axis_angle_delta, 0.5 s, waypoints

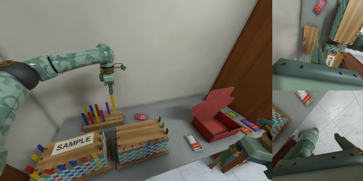R 357 -282 1038, 0 0 -100, 0 -100 0, 110. L 526 299 1110, 0 1 -100, -85 -53 -1, 0. Base. Camera 146 27 1409, 80 25 -55, 30 -95 0

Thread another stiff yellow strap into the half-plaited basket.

right position: 0.0 0.0 0.0
left position: -5.0 -18.5 1.1; rotation: -0.72 0.70 -0.04 0.4
base: 0.0 0.0 0.0
